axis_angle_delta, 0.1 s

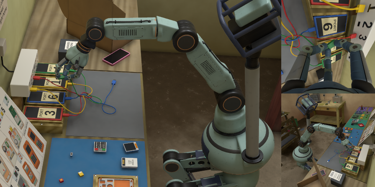R 695 14 135, 47 2 -88, 74 -55 38, 16, tips 0 -11 146, 24 13 146, -9 5 146. Base. Camera 556 1529 1227, -9 -79 -61, -99 5 9

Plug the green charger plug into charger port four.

position: 2.3 -1.5 -0.3; rotation: 0.47 -0.39 -0.79 15.1; gripper: 0.1; thumb: 0.0 0.6 -0.4; index: -0.9 -0.5 -0.4; middle: 1.0 -0.5 -0.5
base: 0.0 0.0 0.0
